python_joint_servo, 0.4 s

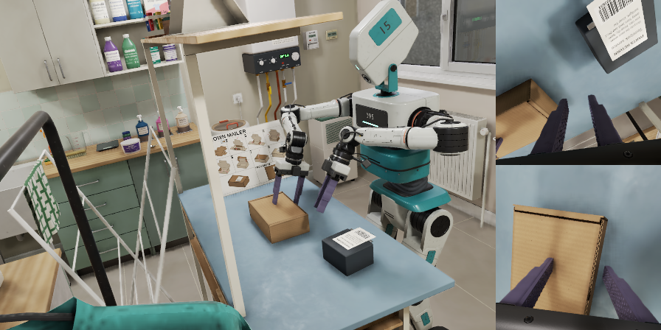R joints 92 17 -94 90 74 -81 -14, 538 -30 72, 31 0 -95, -95 0 -31, 84. L joints 110 54 -105 122 70 -73 53, 513 216 149, 53 0 -85, 28 94 18, 34. Torso joints 386. Base. Camera 1037 1250 773, -26 -90 -36, -93 33 -15
right.servo_j([1.597, 0.289, -1.645, 1.573, 1.287, -1.422, -0.252])
right.gripper.move(0.084)
left.servo_j([1.912, 0.943, -1.832, 2.128, 1.222, -1.282, 0.917])
left.gripper.move(0.034)
torso.move(0.386)
base.move(0.000, 0.000, 0.000)

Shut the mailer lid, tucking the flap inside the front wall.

right.servo_j([1.597, 0.265, -1.640, 1.546, 1.297, -1.428, -0.259])
right.gripper.move(0.083)
left.servo_j([1.912, 0.944, -1.832, 2.128, 1.222, -1.281, 0.916])
